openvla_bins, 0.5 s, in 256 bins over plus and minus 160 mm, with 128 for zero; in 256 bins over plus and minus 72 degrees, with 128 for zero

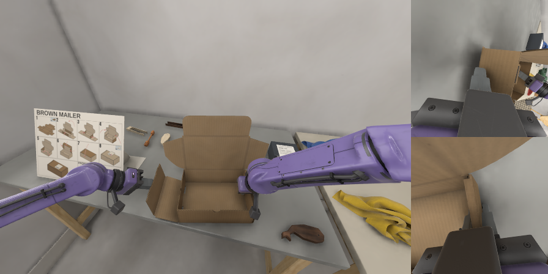R 158 210 568, 1 51 86, 100 1 -1, 13. L -188 179 544, 65 31 69, 72 -56 -42, 0. Base. Head 0 36. Camera 529, 0 -81 -59

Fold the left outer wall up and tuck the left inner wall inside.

128 128 128 128 128 128 12 140 123 123 132 123 128 145 128 128 128 128 128
